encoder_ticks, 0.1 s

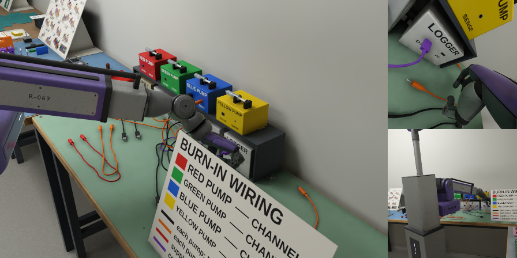R joints -3 74 71 -34 -41 17, 692 -42 865, 0 -38 -92, 100 -5 2, 5, tips 18 30 104, 18 67 105, 7 34 79, -8 30 73, -18 31 64. Torso joints 704. Base. Camera 443 -879 1530, 16 84 -51, 98 -19 -1
2017,2893,71,1665,1586,2245,5,18,30,104,18,67,105,7,34,79,-8,30,73,-18,31,64,704,0,0,2048

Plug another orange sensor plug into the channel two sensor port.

2062,2936,82,1740,1613,2079,7,18,28,104,18,67,106,7,35,82,-8,31,76,-17,32,67,704,0,0,2048
